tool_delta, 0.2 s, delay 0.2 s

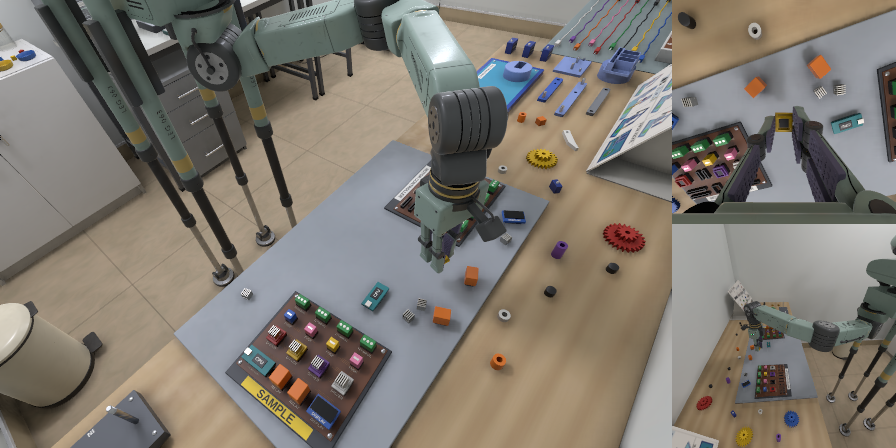R 120 486 350, 0 100 0, -85 0 -52, 21. Base. Camera 570, -8 75 66, 99 10 0

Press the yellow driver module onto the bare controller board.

R437425500500499484490
